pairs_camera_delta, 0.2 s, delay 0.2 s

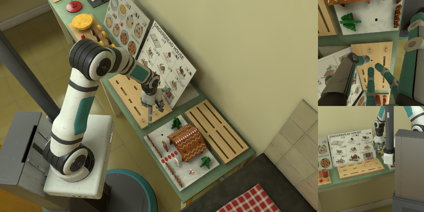R -27 -5 1408, 7 45 89, -90 -36 25, 21, tips 0 -19 147, 113 -37 129, 11 15 146, -11 15 147, -108 -35 133. Base. Camera 1370, -6 -50 -86

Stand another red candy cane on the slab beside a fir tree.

position x=-45 y=-67 z=+54 rotation rx=-0.1 ry=-14.6 rz=-23.9 grip=+1 thumb thumb_x=+0 thumb_y=+0 thumb_z=+0 index index_x=+0 index_y=+0 index_z=+0 middle middle_x=+0 middle_y=+0 middle_z=+0 ring ring_x=+0 ring_y=+0 ring_z=+0 little little_x=-4 little_y=-1 little_z=-4 | base forward=+0 left=+0 turn_left=+0.0
